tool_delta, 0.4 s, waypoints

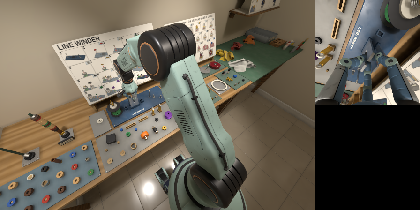R -167 565 483, 0 100 3, -52 -3 85, 8, tips 0 -9 147, 12 7 147, -12 7 147. Base. Camera 669, 0 80 60, 100 0 0

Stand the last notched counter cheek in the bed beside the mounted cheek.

R499499510500500500492t500509495i497494498m503494497
